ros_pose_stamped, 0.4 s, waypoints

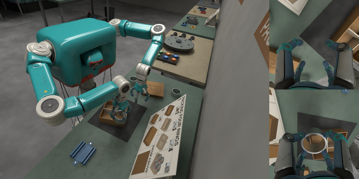R 431 -131 124, 1 1 -100, -90 44 -1, 62, tips 0 -37 123, 38 0 123, 0 38 123, -38 0 123. L 420 75 100, 0 0 -100, 19 -98 0, 80, tips 0 47 123, 47 0 123, 0 -47 123, -47 0 123. Base. Camera 751 -544 766, -39 65 -65, 81 58 9
right_pose: {position: {x: 0.4309, y: -0.1308, z: 0.1235}, orientation: {x: -0.529, y: 0.849, z: 0.000, w: 0.006}}
right_gripper: {position: 0.0618}
right_thumb: {thumb_x: 0.0000, thumb_y: -0.0375, thumb_z: 0.1231}
right_index: {index_x: 0.0376, index_y: 0.0000, index_z: 0.1231}
right_middle: {middle_x: 0.0000, middle_y: 0.0377, middle_z: 0.1228}
right_ring: {ring_x: -0.0375, ring_y: 0.0000, ring_z: 0.1229}
left_pose: {position: {x: 0.4199, y: 0.0754, z: 0.0996}, orientation: {x: -0.995, y: -0.095, z: -0.001, w: 0.000}}
left_gripper: {position: 0.0804}
left_thumb: {thumb_x: 0.0000, thumb_y: 0.0469, thumb_z: 0.1230}
left_index: {index_x: 0.0467, index_y: 0.0000, index_z: 0.1229}
left_middle: {middle_x: 0.0000, middle_y: -0.0469, middle_z: 0.1230}
left_ring: {ring_x: -0.0466, ring_y: 0.0000, ring_z: 0.1229}
base: {forward: 0.0000, left: 0.0000, turn_left: 0.000}

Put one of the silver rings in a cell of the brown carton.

right_pose: {position: {x: 0.3994, y: -0.0895, z: 0.1147}, orientation: {x: -0.576, y: 0.818, z: 0.000, w: 0.006}}
right_gripper: {position: 0.0470}
right_thumb: {thumb_x: 0.0000, thumb_y: -0.0244, thumb_z: 0.1200}
right_index: {index_x: 0.0185, index_y: 0.0000, index_z: 0.1180}
right_middle: {middle_x: 0.0000, middle_y: 0.0196, middle_z: 0.1178}
right_ring: {ring_x: -0.0194, ring_y: 0.0000, ring_z: 0.1179}
left_pose: {position: {x: 0.4742, y: 0.1299, z: 0.0988}, orientation: {x: -0.970, y: -0.244, z: 0.000, w: 0.000}}
left_gripper: {position: 0.0806}
left_thumb: {thumb_x: 0.0000, thumb_y: 0.0469, thumb_z: 0.1229}
left_index: {index_x: 0.0471, index_y: 0.0000, index_z: 0.1229}
left_middle: {middle_x: 0.0000, middle_y: -0.0472, middle_z: 0.1228}
left_ring: {ring_x: -0.0474, ring_y: 0.0000, ring_z: 0.1227}
